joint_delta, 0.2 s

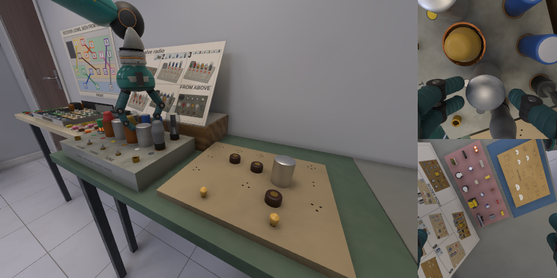R joints -26 111 70 116 -58 105 132, 297 -365 334, 0 1 -100, 0 100 1, 126, tips 0 -75 146, 12 74 147, -12 74 147. L joints 75 118 -84 116 -78 65 8, 308 510 108, 0 1 -100, 100 -10 0, 47, tips 0 32 145, 12 -32 146, -12 -33 146. Torso joints 466. Base. Head 49 23. Camera 169 70 235, 61 69 -39, 75 -66 0

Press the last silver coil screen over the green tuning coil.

R500500500500500500500500 L520506538506519552509507t500505500i500498500m500498500
